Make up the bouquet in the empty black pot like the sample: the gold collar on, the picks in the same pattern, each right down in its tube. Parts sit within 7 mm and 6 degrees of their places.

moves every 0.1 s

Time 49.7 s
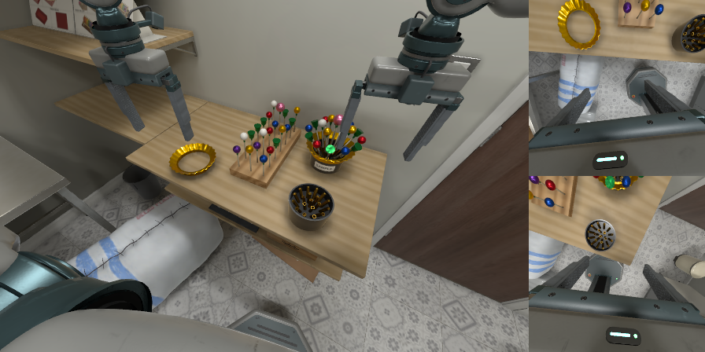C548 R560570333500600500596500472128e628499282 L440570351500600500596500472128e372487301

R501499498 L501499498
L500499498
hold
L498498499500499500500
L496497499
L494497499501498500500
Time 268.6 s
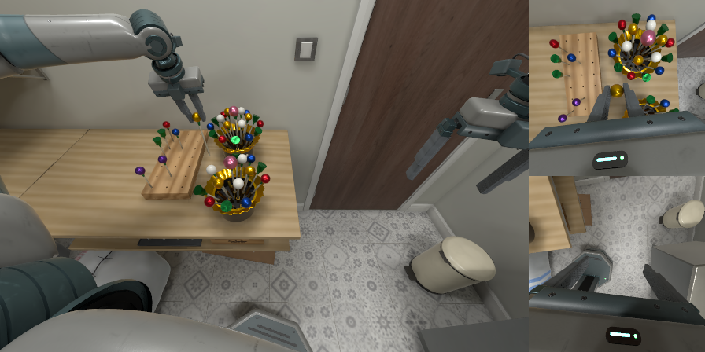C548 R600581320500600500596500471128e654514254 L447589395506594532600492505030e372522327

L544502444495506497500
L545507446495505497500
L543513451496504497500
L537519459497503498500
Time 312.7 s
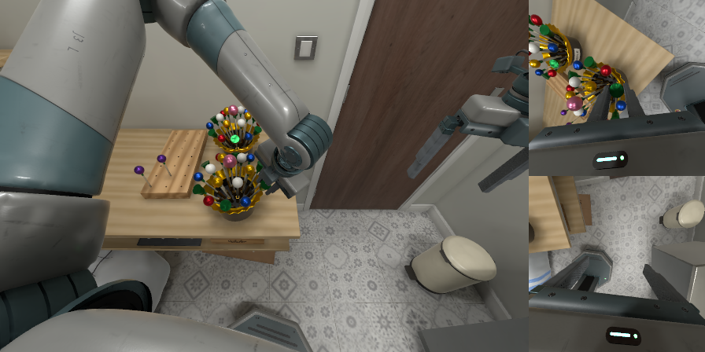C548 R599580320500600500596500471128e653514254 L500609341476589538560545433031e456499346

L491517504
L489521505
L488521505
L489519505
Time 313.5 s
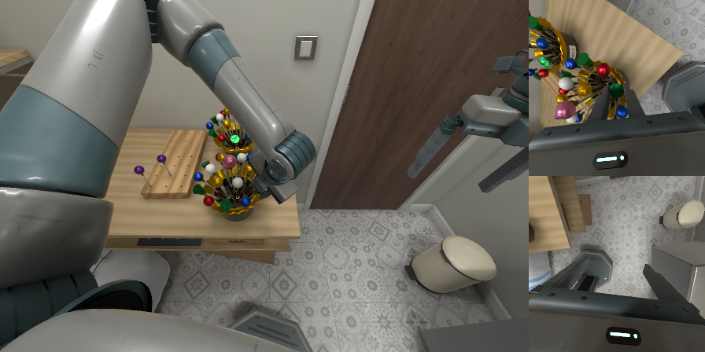C548 R599580320500600500596500471128e653514254 L496619343476589538560545433031e454506350

hold
hold
L498500499500500500511
hold
hold
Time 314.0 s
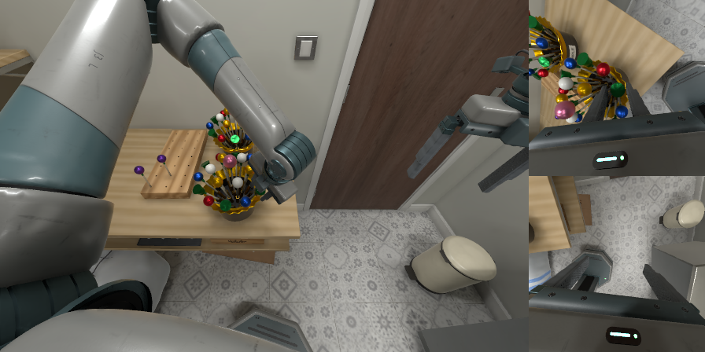C548 R599580320500600500596500471128e653514254 L496619343476589538560545433042e454507350

hold
L501492496
L505479491e504483491
L508464487499500499500
L508452485497500498500
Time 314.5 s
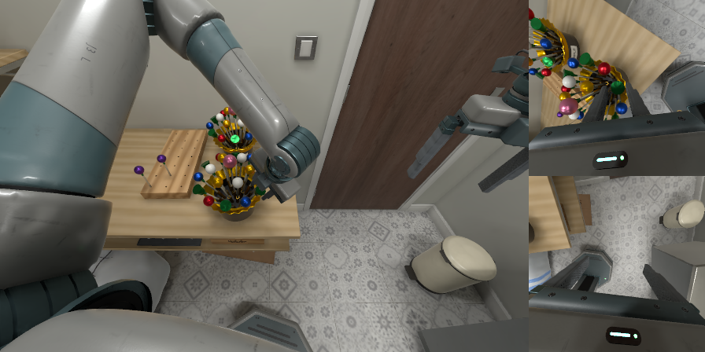C548 R599580320500600500596500471128e653514253 L498613341476589538560545433042e455502348

L507445486494500496500
L504441489491500494500
L502440492489500493500
L501440494489500493500
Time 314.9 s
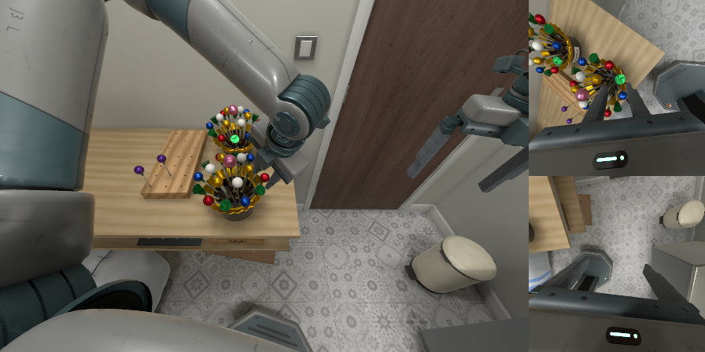C548 R599580320500600500596500471128e653514254 L500595338481593530562535430042e442491343

L502443495490500494528e460482485
L502448495492500495500
L502461496
L500477497
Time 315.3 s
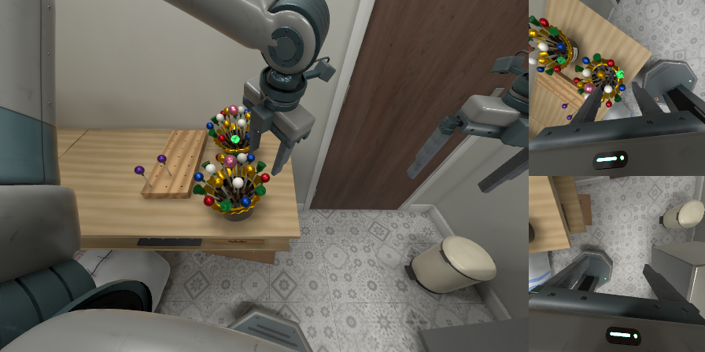C548 R599580320500600500596500471128e653514254 L501577336487597521564524427070e430486338

L499491499499500500500
hold
hold
hold
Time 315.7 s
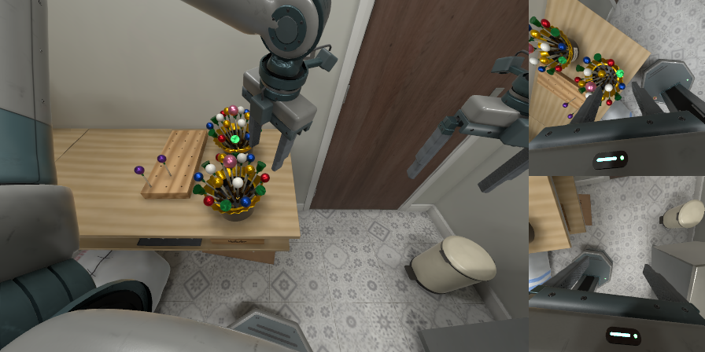C548 R599580320500600500596500471128e653514254 L501575336487597520564523426070e429485337

hold
hold
hold
L499499499
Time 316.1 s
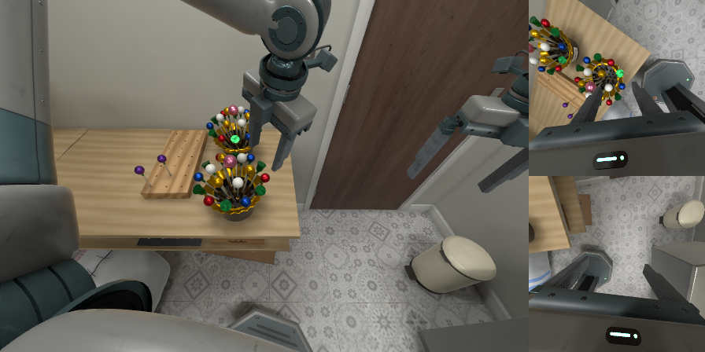C548 R599580320500600500596500471128e653514254 L501575336487597520564523427070e429485337

hold
hold
hold
hold
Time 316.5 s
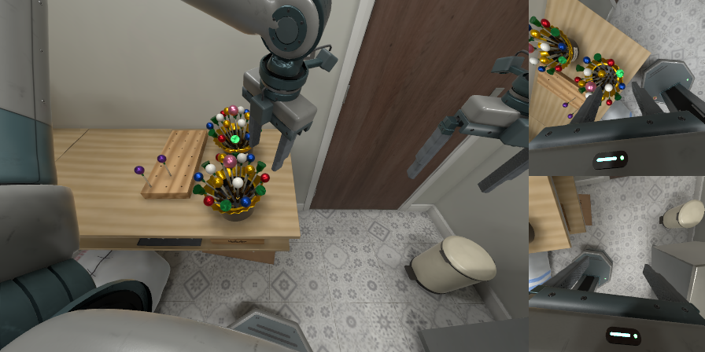C548 R599580320500600500596500471128e653514254 L501575336487597520564523427070e429485337

done
